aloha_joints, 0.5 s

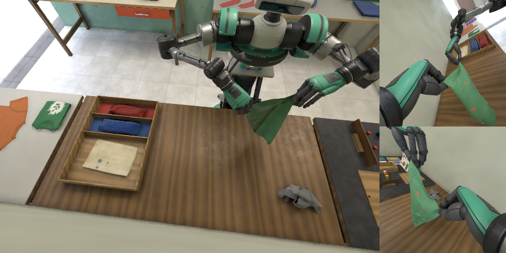R joints 83 66 -64 117 104 -51 23, 450 -89 376, -10 51 -86, 82 53 21, 0, tips 15 43 124, 21 51 126, 2 47 124, -12 47 122, -27 49 109. L joints 80 49 -45 109 102 -70 -9, 450 66 456, 14 -31 -94, -36 87 -34, 0, tips 15 -40 125, 21 -48 125, 6 -48 125, -12 -47 122, -27 -48 110. Torso joints 314. Base. Camera 889 -288 962, -47 -5 -88, -12 99 1
[1.404, 0.864, -0.782, 1.906, 1.777, -1.219, -0.149, 0.00, 0.015, -0.040, 0.125, 0.021, -0.048, 0.125, 0.006, -0.048, 0.125, -0.012, -0.047, 0.122, -0.027, -0.048, 0.110, 1.441, 1.155, -1.122, 2.046, 1.809, -0.883, 0.394, 0.00, 0.015, 0.043, 0.124, 0.021, 0.051, 0.126, 0.002, 0.047, 0.124, -0.012, 0.047, 0.122, -0.027, 0.049, 0.109, 0.314, 0.000, 0.000, 0.000]

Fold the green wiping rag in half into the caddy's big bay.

[1.395, 0.945, -0.811, 2.032, 1.569, -1.120, 0.130, 0.00, 0.019, -0.073, 0.107, 0.019, -0.031, 0.116, 0.005, -0.038, 0.120, -0.012, -0.047, 0.122, -0.027, -0.048, 0.110, 1.531, 1.144, -1.142, 2.101, 1.588, -0.891, 0.532, 0.00, 0.019, 0.075, 0.107, 0.019, 0.030, 0.117, 0.005, 0.039, 0.120, -0.012, 0.047, 0.122, -0.027, 0.050, 0.109, 0.317, 0.000, 0.000, 0.000]
